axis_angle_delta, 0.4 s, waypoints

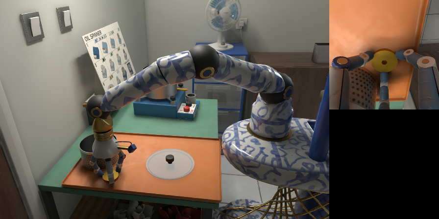R 602 250 19, 0 0 -100, 54 84 0, 49, tips 0 -31 147, 30 17 147, -28 17 147. Base. Camera 277 889 594, 18 -88 -44, -98 -18 -4

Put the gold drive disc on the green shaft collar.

position: 0.0 0.0 0.4; rotation: -0.10 -0.88 0.47 0.1; gripper: 3.1; thumb: 0.0 1.2 -0.4; index: -1.4 -0.8 -0.5; middle: 1.4 -0.9 -0.5
base: 0.0 0.0 0.0
